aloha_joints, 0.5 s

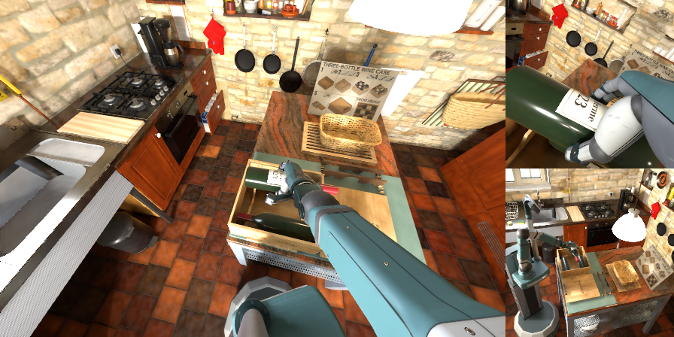R joints -80 1 130 -2 22, 123 499 1151, -18 31 -93, 47 86 20, 67, tips 13 6 124, 21 88 125, 4 89 126. Torso joints 701. Base. Head 75 55. Camera -41 244 1641, 15 55 -82, 97 -26 0
[-1.391, 0.017, 2.267, -0.038, 0.390, 0.70, 0.013, 0.006, 0.124, 0.021, 0.088, 0.125, 0.004, 0.089, 0.126, 0.701, 0.000, 0.000, 0.000, 1.307, 0.961]

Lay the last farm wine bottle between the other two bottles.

[-1.425, 0.102, 2.308, -0.148, 0.454, 0.54, 0.018, 0.042, 0.118, 0.021, 0.068, 0.123, 0.004, 0.076, 0.123, 0.701, 0.000, 0.000, 0.000, 1.304, 0.960]
